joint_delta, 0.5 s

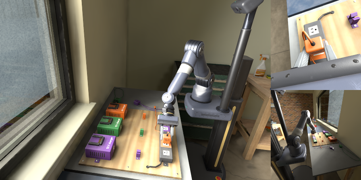R joints -52 51 86 81 26 71, 347 530 77, 0 70 -71, 100 0 0, 39. Torso joints 538. Base. Camera 447 1289 693, 10 -91 -41, -99 -13 4

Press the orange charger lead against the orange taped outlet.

R499526498548495447491 B500500500
